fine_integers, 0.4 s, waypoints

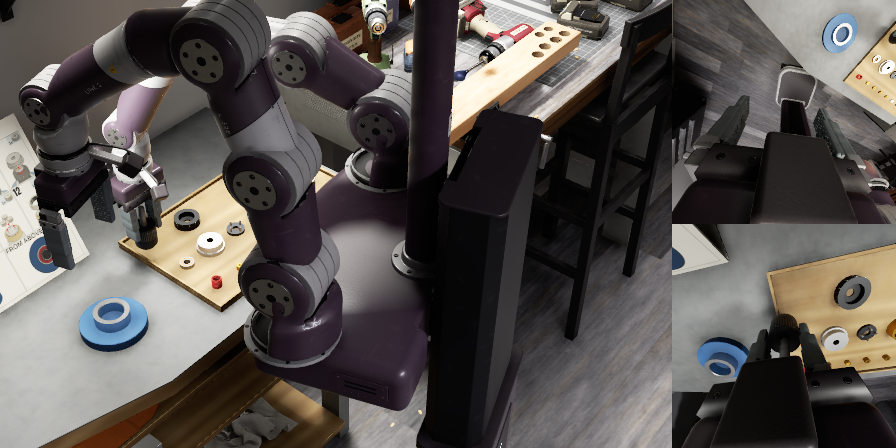R 526 -177 87, 0 0 -100, -33 -94 0, 42. L 371 183 399, 0 0 -100, 0 -100 0, 94. Base. Camera -344 1052 1309, 28 -71 -64, -93 -36 -1
52622,-17657,8680,30928,-5266,-58,4200,37093,18311,39928,-31411,2,21,9400,0,0,0

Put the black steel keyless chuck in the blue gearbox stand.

49995,-1224,11531,30936,-5263,-128,3195,37084,18460,39904,-31422,2,-3,9400,-5,4,2
